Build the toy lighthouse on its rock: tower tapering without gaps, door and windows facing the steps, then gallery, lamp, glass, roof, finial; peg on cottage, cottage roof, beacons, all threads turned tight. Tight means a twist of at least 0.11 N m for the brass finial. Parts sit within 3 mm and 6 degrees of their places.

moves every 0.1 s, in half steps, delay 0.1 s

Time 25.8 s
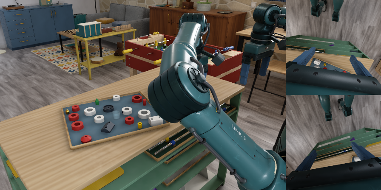C527 R595586447501600500420501440110e668545461 L533588416500600501420500440110e515547343

hold
R500496500 L500496500
R500488500e500488500 L500488500e500488500
R500474500e500474500 L500476500e500474500
R500462500e500462500 L500462500e500462500
R500454500e498458500 L500452500e500458500
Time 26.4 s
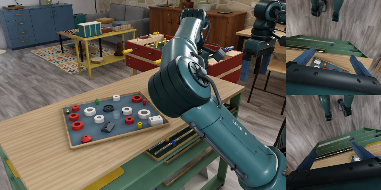C527 R595582447500600500420501440110e668543461 L533585416500600501420500440110e515545343

R500448500e498454498 L500446500e502454502
R500452500e498454498 L500452500e502454500
R500456500e500456500 L500456500e500456500
R500458500e500458502 L500460500e500458500
R500456500e500458500 L500458500e500458500
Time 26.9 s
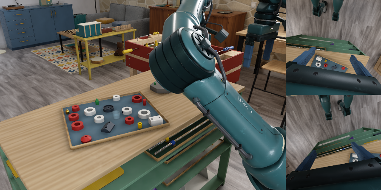C527 R595569447501600500420501440110e668531460 L533572416500600501420500440110e515533344

R500456500e500458500 L500456500e500458500
R500456500e500456500 L500456500e500458500
R500458500e500456500 L500458500e500456500
R500460500e500456500 L500460500e500456500
R500458500e500456500 L500456500e500456500
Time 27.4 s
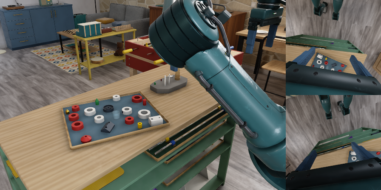C527 R595558447501600500420501440110e668520460 L533561416500600501420500440110e515522344

R500458500e500458500 L500456500e500458500
R500458500e500458500 L500458500e500458500
R500458500e500458500 L500460500e500458500
R500462500e500458502 L500462500e498458500
R500472500e502462502 L500472500e496462500
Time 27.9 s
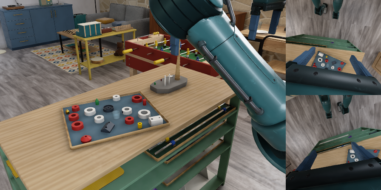C527 R595547447501600500420501440110e668509460 L533550416500600501420500440110e515511344

R500484500e502476502 L500484500e498476500
hold
hold
hold
hold
hold
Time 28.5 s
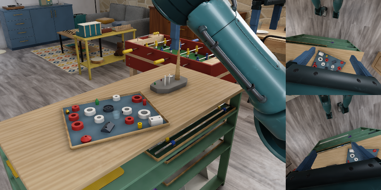C527 R595544447501600500420501440110e668504461 L533547416500600501420500440110e515506343

R500500500 L500500500 B501500502
B503498510
B506496521
B509495532
B513493542
B516492552
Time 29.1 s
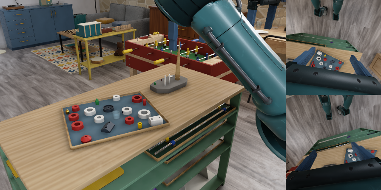C527 R591544448500600500423500436110e662504465 L530547413500600501423500436110e516506340

B519490561
B521490568
B522489573
B524488578
B525487581
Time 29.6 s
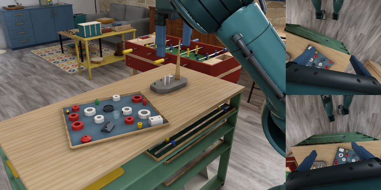C527 R570544450500600500439501420110e636504482 L518547402500600501439500420110e521506328

B525487583
B525488582
B525488580
B524489578
B522489573
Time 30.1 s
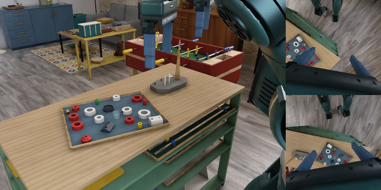C527 R543544444500600501465501406110e597504495 L508547384499600500465500406110e532506314

B520490566
B518491558
B515492550
B512493541
B509495530
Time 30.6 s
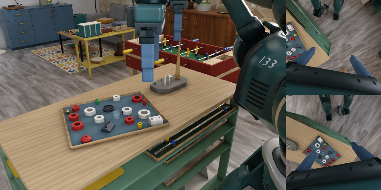C527 R524544435500600501488501401110e565504497 L503547368499600500488500401110e543506305

B506497519
hold
B505495502
B512487500
B521478500
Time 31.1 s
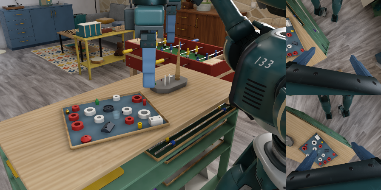C527 R519544432500600501494501400110e555504496 L503547364499600500494500400110e546506304

B527473500
B529471500
B526474500
B519480500
B510490500
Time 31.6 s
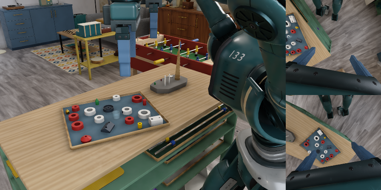C527 R507544446500600500494500400110e544504510 L490547378499600500494500400110e534506317

hold
hold
hold
hold
hold
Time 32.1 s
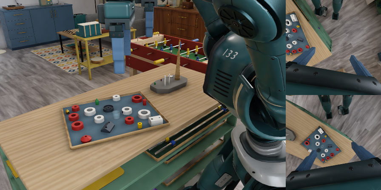C527 R505544448500600501494501400110e541504512 L488547380499600500494500400110e532506320

hold
hold
R494526517499508494462
R484552536497516488500
R476574551496524483500
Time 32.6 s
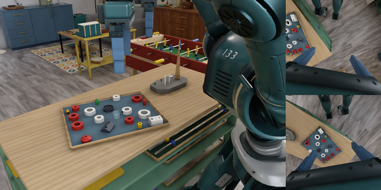C527 R504546449501600500492500400110e541505513 L488547380499600500494500400110e532506320

R475582557496526481500e489542539
R475588559496528479500e491546539
R475588559494528479500e491548539
R473588559492530479500e491552537
R471588561492530481500e494552536
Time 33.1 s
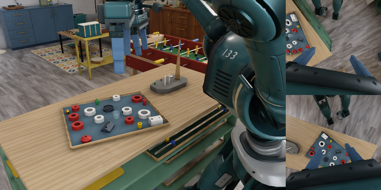C527 R498567464518598494469500405072e538517524 L488547380499600500494500400110e532506320

R473588559492528481500e492554531
R471586557492528483500e493552527
R471588557490528483500e492562529
R471588559488528482500e492572529
R471588559488528484500e491564521
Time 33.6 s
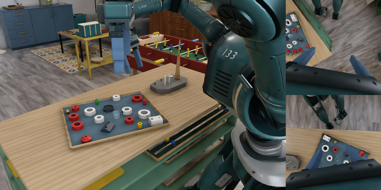C527 R490590479531593480445500416072e535531532 L488547380499600500494500400110e532506320

R469586557488530484500e490556513
R467584556488530486500e489562511
R469586559486528486500e485564506
R469586559485528488500e482560500
R467586558485528488500
